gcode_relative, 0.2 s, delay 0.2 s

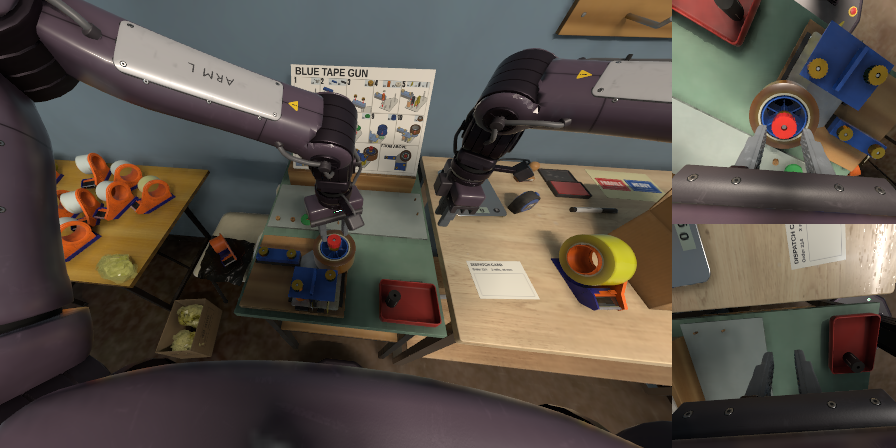R 483 -207 1033, 0 -1 -100, -100 0 0, 25. L 433 41 1000, 0 0 -100, -42 91 0, 41. Base. Head 6 53. Camera 130 6 1438, 60 6 -80, 10 -100 0

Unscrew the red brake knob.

T1 G91 G1 X0.3 Y0.1 Z-0.1
T2 G91 G1 X0.1 Y-0.2 Z-14.2
